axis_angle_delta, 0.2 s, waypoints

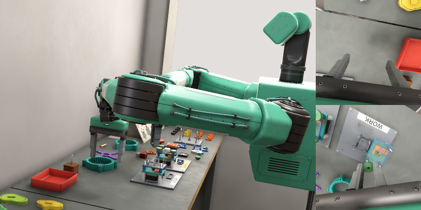R 480 -58 140, 0 -1 -100, -58 82 -1, 21. L 578 162 128, 0 0 -100, 100 0 0, 80. Base. Camera 156 1282 493, 23 -96 -15, -96 -25 10

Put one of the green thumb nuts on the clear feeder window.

right position: -3.3 3.4 -0.9; rotation: 0.03 0.05 1.00 11.0; gripper: 1.7
left position: 0.0 0.0 0.0; rotation: -0.37 0.14 -0.92 0.9
base: 0.0 0.0 0.0
